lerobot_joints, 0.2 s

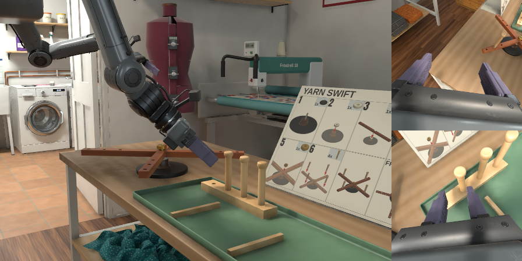R joints 6 87 -77 93 24 -25 -73, 333 -653 103, 63 -35 -69, -48 -88 0, 40. L joints 25 34 -27 103 -58 -16 -140, 538 83 286, 40 -72 -56, -90 -43 -9, 94. Torso joints 596. Base. Camera -208 -1422 331, 54 83 -17, 84 -55 0
{"right_j1.pos": 6.5, "right_j2.pos": 86.9, "right_j3.pos": -77.0, "right_j4.pos": 92.6, "right_j5.pos": 24.5, "right_j6.pos": -25.4, "right_j7.pos": -72.6, "right_grip.pos": 42, "left_j1.pos": 24.5, "left_j2.pos": 34.3, "left_j3.pos": -26.6, "left_j4.pos": 102.9, "left_j5.pos": -57.9, "left_j6.pos": -15.7, "left_j7.pos": -140.1, "left_grip.pos": 100, "t1.pos": 596.4, "forward.pos": 0.0, "left.pos": 0.0, "turn_left.pos": 0.0}

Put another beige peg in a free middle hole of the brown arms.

{"right_j1.pos": 7.6, "right_j2.pos": 83.0, "right_j3.pos": -75.8, "right_j4.pos": 85.4, "right_j5.pos": 21.6, "right_j6.pos": -22.7, "right_j7.pos": -71.0, "right_grip.pos": 42, "left_j1.pos": 24.5, "left_j2.pos": 34.3, "left_j3.pos": -26.6, "left_j4.pos": 102.9, "left_j5.pos": -57.9, "left_j6.pos": -15.7, "left_j7.pos": -140.1, "left_grip.pos": 100, "t1.pos": 596.4, "forward.pos": 0.0, "left.pos": 0.0, "turn_left.pos": 0.0}
